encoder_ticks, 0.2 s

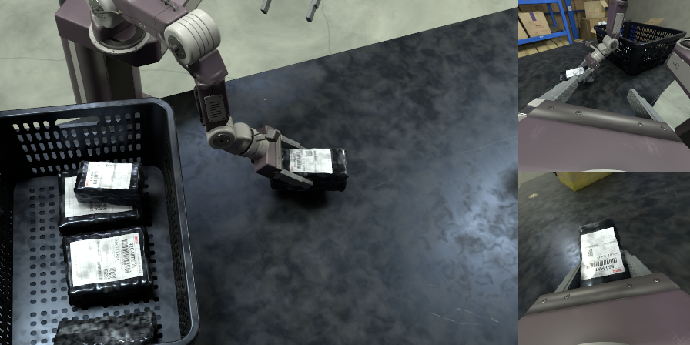R joints 22 63 104 123 46 13, 581 -229 83, 72 35 -60, 44 -90 0, 79. L joints 19 36 122 69 74 8, 391 54 269, 10 -92 -38, -97 -1 -24, 110. Torso joints 690. Camera 840 -1253 1711, -18 50 -85, 91 42 5
2298,2764,3237,3452,2568,2196,79,2269,2454,3434,2837,2891,2134,110,690

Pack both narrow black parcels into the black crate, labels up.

2303,2755,3241,3440,2567,2206,74,2269,2455,3433,2837,2890,2134,110,690
